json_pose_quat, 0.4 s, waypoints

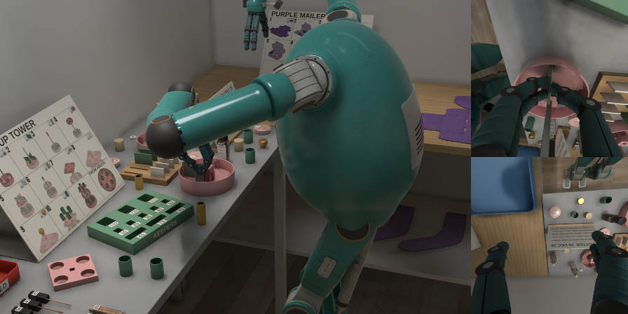R 335 -332 310, 0 -1 -100, 0 100 -1, 126, tips 0 -75 146, 12 74 147, -12 74 147. L 342 145 75, -7 -19 -98, 100 -1 -7, 0, tips 0 8 144, 12 -7 146, -12 -7 146. Base. Camera -414 1702 914, 35 -84 -42, -93 -37 -4
{"right": {"position": [0.335, -0.332, 0.310], "rotation": [0.001, 0.000, -1.000, 0.003], "gripper": 0.126, "thumb": [0.000, -0.075, 0.146], "index": [0.012, 0.074, 0.147], "middle": [-0.012, 0.074, 0.147]}, "left": {"position": [0.342, 0.145, 0.075], "rotation": [0.042, 0.704, 0.703, -0.093], "gripper": 0.000, "thumb": [0.000, 0.008, 0.144], "index": [0.012, -0.007, 0.146], "middle": [-0.012, -0.007, 0.146]}, "base": [0.000, 0.000, 0.000]}

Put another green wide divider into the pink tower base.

{"left": {"position": [0.342, 0.145, 0.064], "thumb": [0.000, -0.014, 0.130], "index": [0.012, 0.011, 0.136], "middle": [-0.012, 0.011, 0.137]}}
